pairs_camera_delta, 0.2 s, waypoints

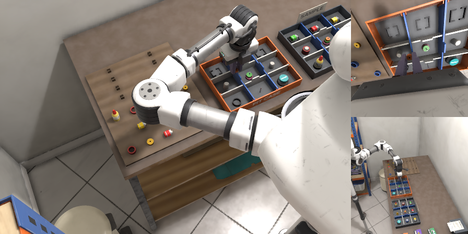R 200 -160 1241, 5 50 87, 90 -40 18, 14. Base. Camera 1085, -5 -50 -87

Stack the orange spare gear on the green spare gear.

position x=+43 y=-7 z=+12 rotation rx=+0.1 ry=+0.1 rz=-0.1 grip=-14 | base forward=+0 left=+0 turn_left=+0.0
